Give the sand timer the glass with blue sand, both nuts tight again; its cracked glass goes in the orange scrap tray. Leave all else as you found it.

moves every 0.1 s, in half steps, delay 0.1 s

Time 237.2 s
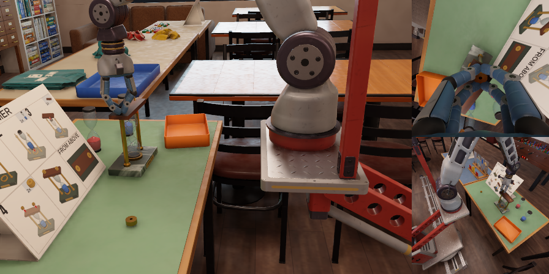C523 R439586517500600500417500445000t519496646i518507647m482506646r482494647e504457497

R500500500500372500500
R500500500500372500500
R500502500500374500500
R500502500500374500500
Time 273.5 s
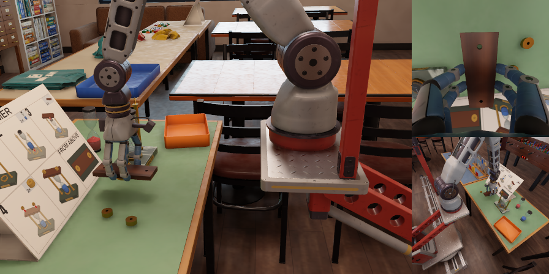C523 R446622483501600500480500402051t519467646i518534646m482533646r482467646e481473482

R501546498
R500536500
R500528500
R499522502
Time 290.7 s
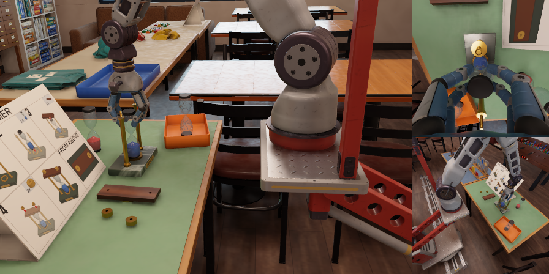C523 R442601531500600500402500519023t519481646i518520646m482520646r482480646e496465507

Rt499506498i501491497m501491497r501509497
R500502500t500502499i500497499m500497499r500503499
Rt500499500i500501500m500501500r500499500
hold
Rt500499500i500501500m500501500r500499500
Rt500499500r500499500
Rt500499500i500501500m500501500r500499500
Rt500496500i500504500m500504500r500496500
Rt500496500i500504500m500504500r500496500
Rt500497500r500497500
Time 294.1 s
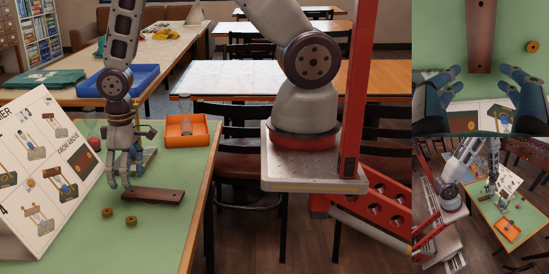C523 R446622483500600500481500402069t518457646i518542646m482542646r482457646e482472482

R519494496500502500500
R539490493
R558488489500504500500
R565492486500504500500
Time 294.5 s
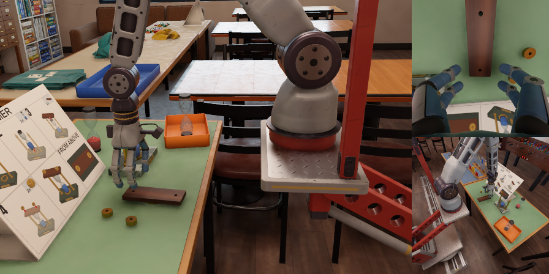C523 R453621482500600500480500402069t518457646i518542646m482542646r482457646e485469481

R560502487498504499500
R543512491498504499500
R522514496
hold
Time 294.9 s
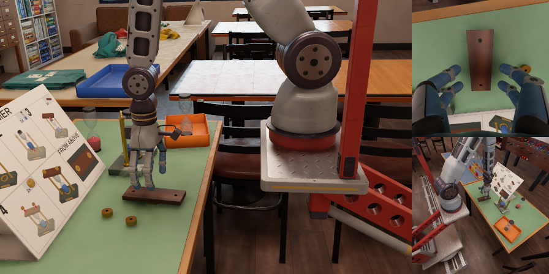C523 R462622480500600500477500403069t518457646i518542646m482542646r482457646e487468480

hold
hold
R504520498
R507540497t500502500i500498500m500498500r500502500
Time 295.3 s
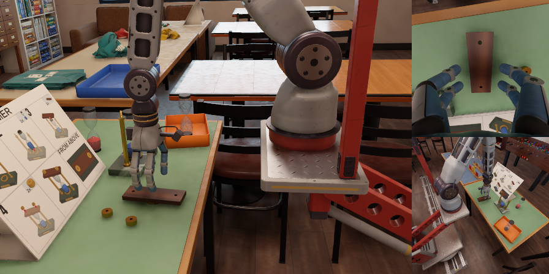C523 R462623480500600500477500403069t518457646i518542646m482542646r482457646e485469480

R507548497t500505500i500495500m500495500r500505500
R503538499t500505500
R500530500t500505500i500495500m500495500r500505500
R500522500t500505500i500495500m500495500r500505500
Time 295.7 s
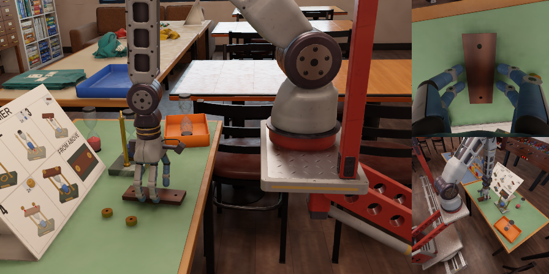C523 R463632479500600500477500403060t518462646i518538646m482538646r482462646e478476479

R500512500t500505500i500495500m500495500r500505500
Rt500505500i500495500m500495500r500505500
Rt500499500i500500501m500500501r500500501
Rt500505499i500493499m500493499r500507499
Rt500510498i500484497m500485497r500515497
R500498500t500515497i500478495m500478495r500521495
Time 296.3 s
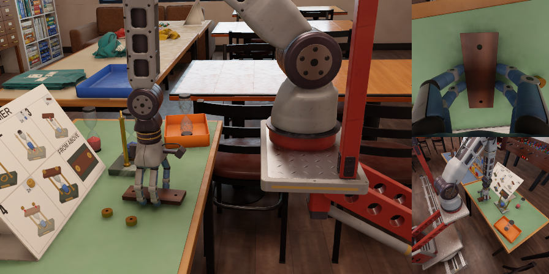C523 R463633479500600500477500403052t518466646i518534646m482534646r482466646e477477479

R500492500
R500484500i500480495m500480495
R500476500
R500470500
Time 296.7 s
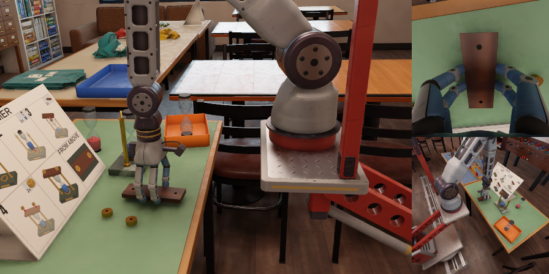C523 R463630479500600500477500403051t518466646i518533646m482533646r482466646e479474479

R500478500
hold
hold
R504470508500512500500
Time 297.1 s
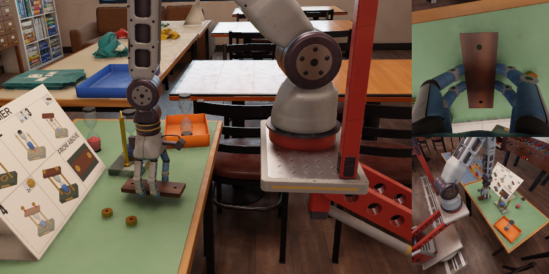C523 R463628479500600500477500403051t518466646i518533646m482533646r482466646e482472479

R510436521500526500500
R514406543500546500500
R511398561500562500500
R507392575500570500500
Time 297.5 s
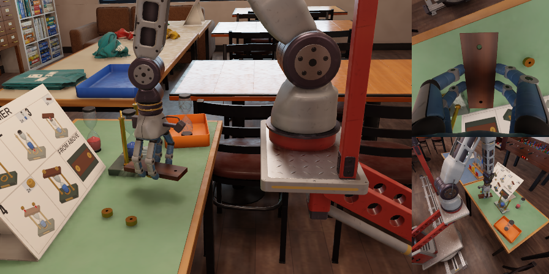C523 R466611487500600499449499414051t518466646i518533646m482533646r482466646e498459485

R494394583501570498500
R481400588501570498500
R467408591501568498500
R450418594500568500500
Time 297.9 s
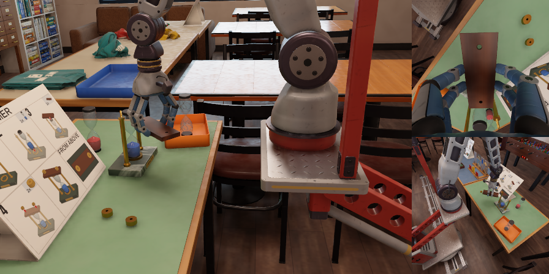C523 R462590505500600499414500449051t518466646i518533646m482533646r482466646e515450491

R439428596501568498500
R431444593501570498500
R430462585503568499500
R438488569502560501500
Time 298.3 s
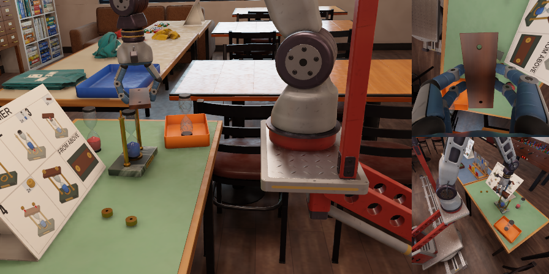C523 R449578524500600500400500496051t518466646i518533646m482533646r482466646e514452498

R450510551502548501500
R471528528500528500500
R488532511
R496520502502502501500
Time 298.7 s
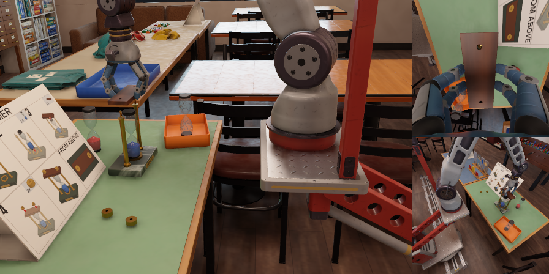C523 R442582531500600499402501519051t518466646i518533646m482533646r482466646e506457503

R500508500
hold
hold
R498514499
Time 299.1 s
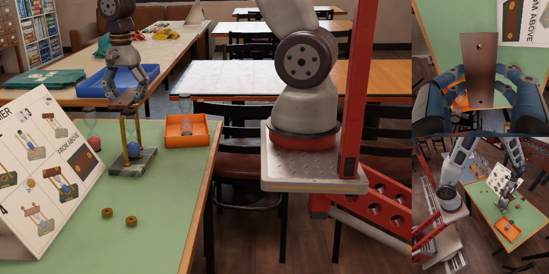C523 R442583531500600500402500519051t518466646i518533646m482533646r482466646e506457503

R498528499
R498534499
R500526500
R500522500
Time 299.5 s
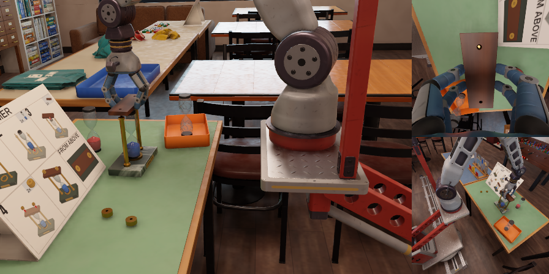C523 R442589531500600500402500519051t518466646i518533646m482533646r482466646e503459504

R500518500
R500510500
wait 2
Rt500507498i500490498m500490498r500510498
R501502498t500500501i500499500m500499500r500501500
Rt500499500i500501500m500501500r500499500
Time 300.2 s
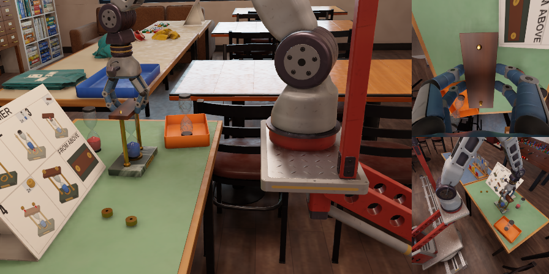C523 R442591531500600500402500519054t518465647i518534646m482534646r482465646e501460505

hold
Rt500499500i500501500m500501500r500499500
R500500500t500499500r500499500
Rt500498500i500501500m500501500r500498500
Rt500497500i500503500m500503500r500497500
hold
Ri500503500
R500496500t500499500m500502500
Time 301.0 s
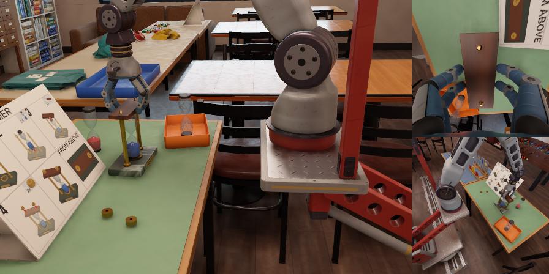C523 R442591531500600500402500519060t518462647i518538646m482538646r482462646e501460504

R500480500t500497500i500504500m500504500r500496500
R501460498500498500500t500497500
R500440490500488500500
R498432472500476500500
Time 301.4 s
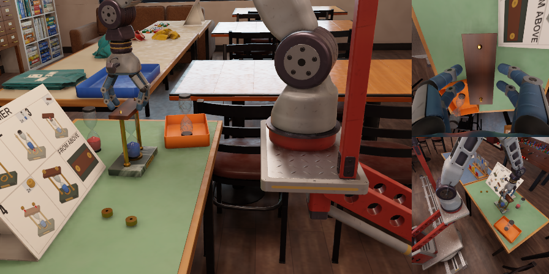C523 R442586531500600500402500518066t518459647i518541646m482541646r482459646e506457502

R494448438500450500500
R492474405498426499500t500502500i500498500m500498500r500502500
R488506383498416499500t500505500i500495500m500495500r500506500
R490526377500420500500t500509500i500491500m500491500r500509500
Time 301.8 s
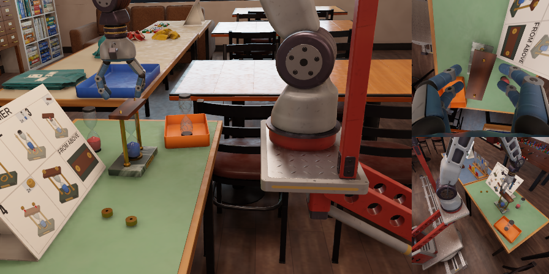C523 R441577516500600500403500478066t518459647i518541646m482541646r482459646e509453493

R490546377500428500500t500511500i500489500m500489500r500511500
R492556381498432499500t500511500i500488500m500488500r500511500
R489566386498434499500t500511500i500488500m500488500r500512500
R491572389499434502500t500504500i500493500m500493500r500508500
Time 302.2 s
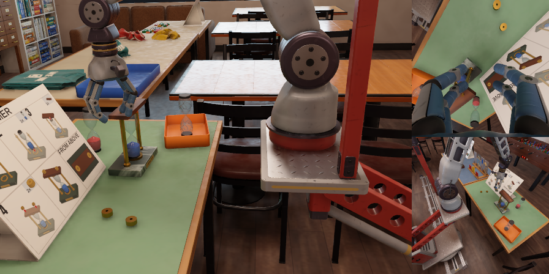C523 R438587491501600500427501432041t518472647i518529646m482529646r482471646e502457484

R491582397499434502500t500505499i500494499m500494499r500506499
R492590405497432501500t500501500i500499500m500500501r500500501
R492598417498430499500t500504500i500497500m500497500r500502500
R494602431499432502500t500502500i500497500m500497500r500503500
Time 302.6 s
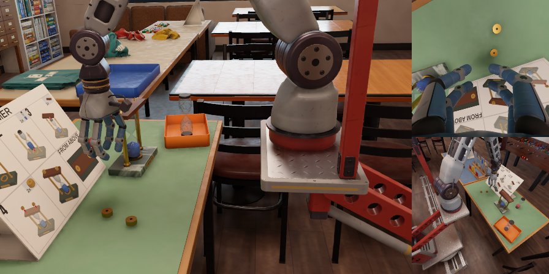C523 R437604470500600500467500406029t518477646i518523646m482523646r482477646e489466473

R496594453499450502500t500508498i500488497m500488497r500512497
R498576474499470502500t500501500i500499500m500498500r500502500
R500544490t500504499i500496499m500495499r500505499
Rt500497502i500504502m500504502r500496502
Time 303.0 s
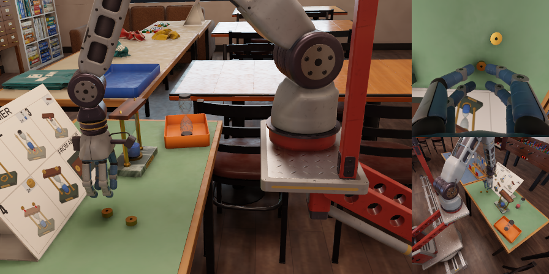C523 R436622461500600500498500400018t518482646i518517645m482516645r482483645e479476468

Rt500498501r500497501
Ri500503501m500504501
Rm500502500
hold
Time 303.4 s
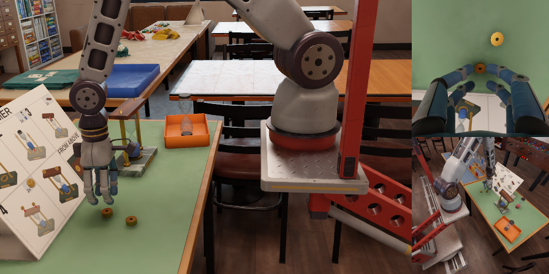C523 R436622461500600500498500400023t518480647i518519647m482520647r482480647e479476468

R500512500
R502532501
R502544501t500504500i500497500m500496500r500503500
R500540500t500505500i500495500m500495500r500505500
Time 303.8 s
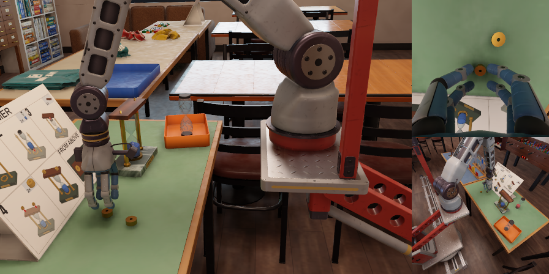C523 R436628462500600500498500400023t518481647i518519646m482520647r482480647e476479467

R501532498t500505500m500495500
R500526500t500505500i500495500m500495500r500505500
R500518500t500505500i500495500m500495500r500505500
R500508500t500505500i500495500m500495500r500505500
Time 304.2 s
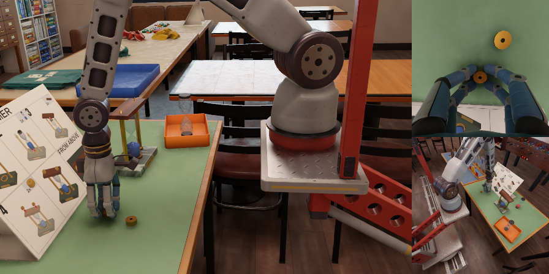C523 R436633461500600500498500400010t518488647i518513647m482513647r482486647e473484467

Rt500505500i500495500m500495500r500505500
Rt500505500i500495500m500495500r500505500
Rt500505500i500495500m500495500r500505500
Rt500501500i500495500m500499500r500505500
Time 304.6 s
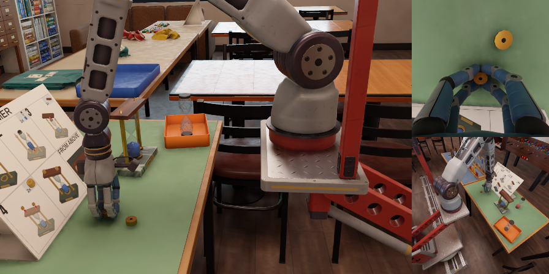C523 R436634461500600500498500400000t519493647i518508647m482509647r482491647e473484467

Rt500503498i500496498m500496498r500504498
Rt500506497i500492496m500491496r500508496
R500496500m500491496
R500488500t500507497i500492496m500491496r500508496
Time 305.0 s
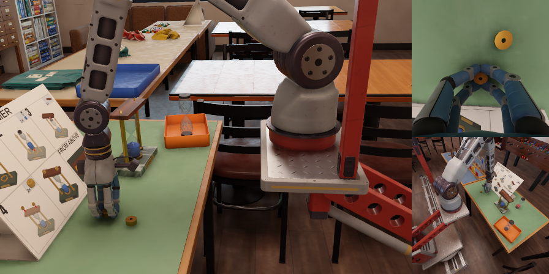C523 R436633461500600500498500400000t519494646i518507646m482507646r482493646e473484467

R500480500
R500474500
R500478500
R500488500
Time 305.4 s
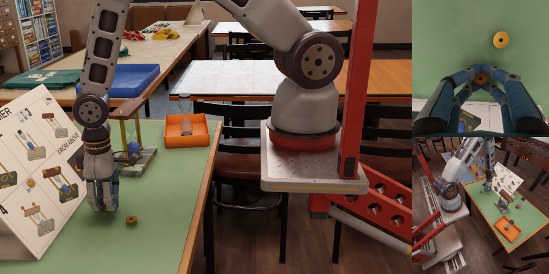C523 R436629461500600500498500400000t519494646i518507646m482507646r482493646e475480467

hold
hold
hold
R500476517500482500500
R503452538500464500500
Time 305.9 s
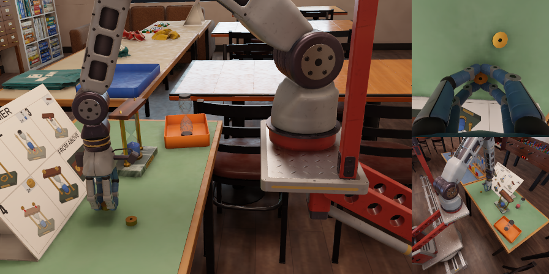C523 R436628462500600500499500400000t519494646i518507646m482507646r482493646e476479468

R504424561500454500500
R505412574501452498500
R506400584501454498500
R506402587501460498500
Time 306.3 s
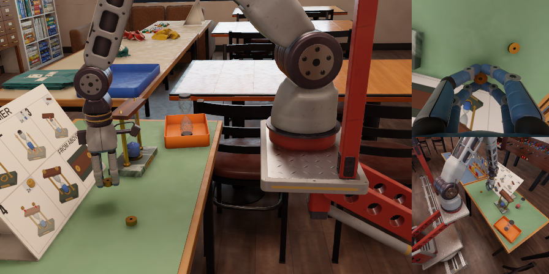C523 R437612475500600500531500405000t519494646i518507646m482507646r482494646e487467478

R505404588500464500500
R504406590500464500500
R504408593501464498500
R504410593501462498500
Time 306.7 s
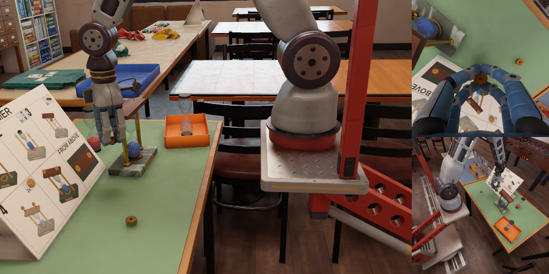C523 R438592493500600499555500417000t519494646i518507646m482507646r482494646e501457487

R503422592500458500500
R503438587500454500500
R501468573503454499500
R501496554503460499500
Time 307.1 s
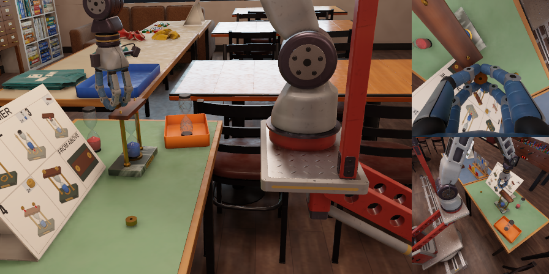C523 R439578511500600499578500437000t519494646i518507646m482507646r482494646e509454494

R500522532501474498500
R501534513500490500500
R499534502
R501528498
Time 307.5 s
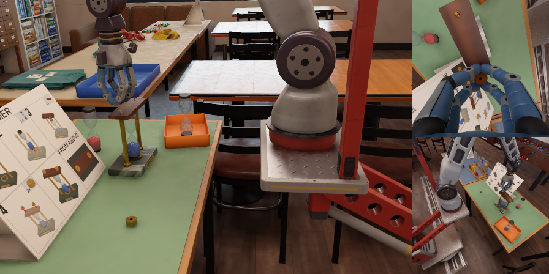C523 R439582517500600500586500450000t519494646i518507646m482507646r482494646e505456496

R500522500
R500516500
R500508500
hold
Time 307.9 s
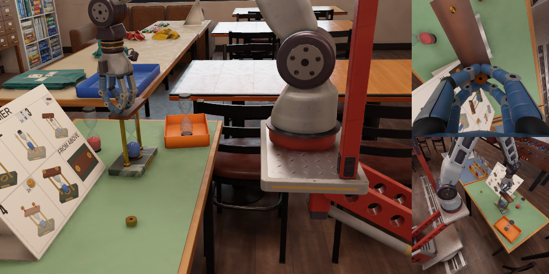C523 R439586517500600500586500450000t519495646i518507646m482507646r482494646e503457497

hold
R500502500500550500500
R500502500500600500500
R500502500500624500500r500507497
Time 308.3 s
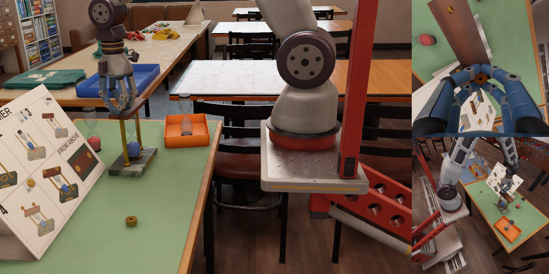C523 R439586517500600500573500432000t519495646i518507646m482507646r482494646e503457497

R500500500500624500500
R500500500500626500500
R500502500500626500500
R500502500500626500500
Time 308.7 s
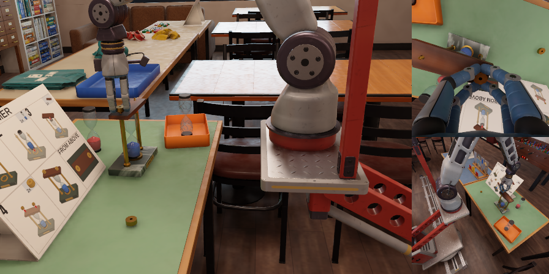C523 R439586517500600500493500400000t519495646i518507646m482507646r482494646e503457497

R501500498500626500500
R501500498500626500500
R500500500500626500500
R500500500500626500500
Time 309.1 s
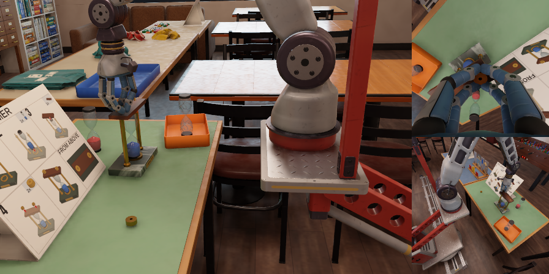C523 R439586517500600500418500443000t519495646i518507646m482507646r482494646e503457497

R501500498499626502500
R501500498499626502500
R500500500500628500500
R500500500500628500500
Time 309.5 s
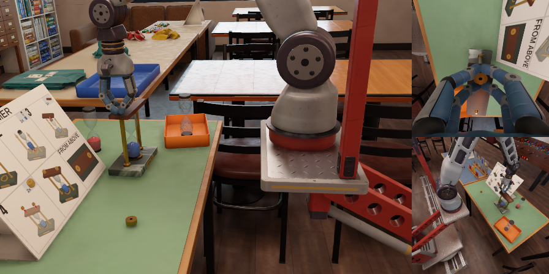C523 R439586517500600500404500529000t519495646i518507646m482507646r482494646e503457497

R500500500500626500500
R501500498500626500500
R500500500500626500500
R500500500500626500500
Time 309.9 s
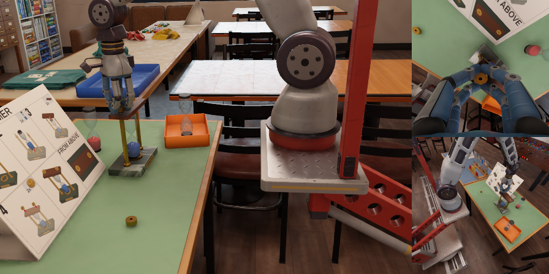C523 R439586517500600500463500593000t519495646i518507646m482507646r482494646e503457497

R500500500500626500500
R500500500500626500500
R500500500500626500500
R501500498500626500500
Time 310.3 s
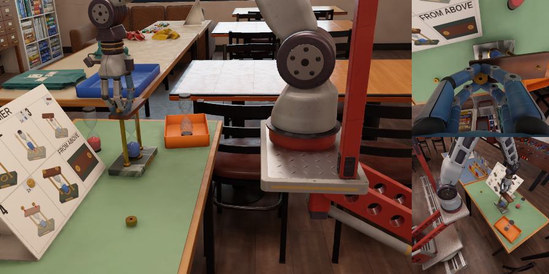C523 R439586517500600500550500587000t519495646i518507646m482507646r482494646e503457497

R501500498500626500500t499505498
R500500500500626500500t499501498i500497498m500496498r500502498
R500500500500618500500t499494500i500504500m500504500r500495500
R501500498500578500500t500490500i500510501m500509500r500490501
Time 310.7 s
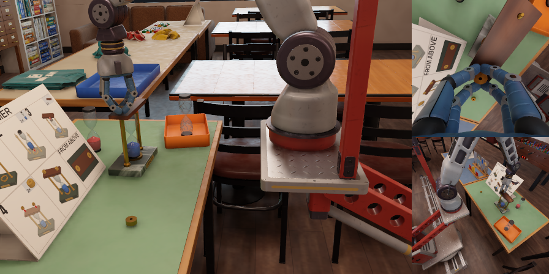C523 R439586517500600500599500516000t519493646i518507646m482507646r482494645e503457497

Rt500490500i500511501m500510500r500489501
Rt500492500i500510501r500490501
Rt500497500i500504500r500496500
R499500502500492500500i500501500
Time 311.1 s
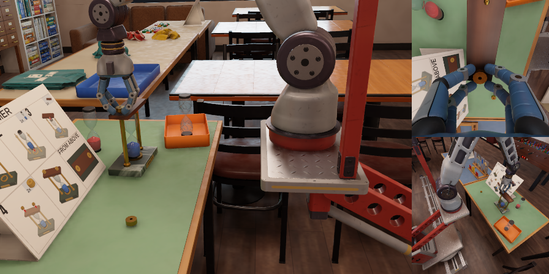C523 R439586517500600500600500493019t519482646i518518647m482517646r482483646e503457497

R499500502500450500500i500499500r500501500
R500500500500404500500t500501500
R500500500500380500500m500499500
R500500500500376500500
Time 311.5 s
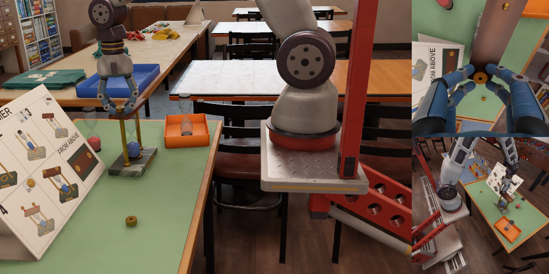C523 R439586517500600500593500536019t519483646i518517647m482518646r482483646e503457497

R500500500500374500500
R500500500500374500500
R500500500500374500500
R500500500500374500500
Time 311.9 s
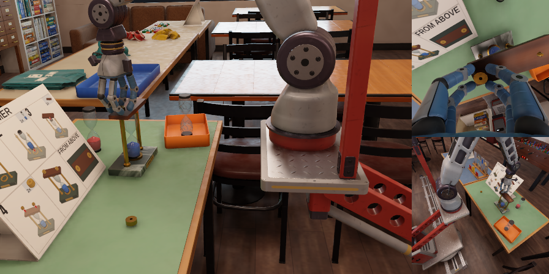C523 R439586517500600500530500595018t519483646i518517647m482517646r482483646e503457497

R500500500500374500500
R500500500499374502500
R500500500499374502500
R500500500500374500500
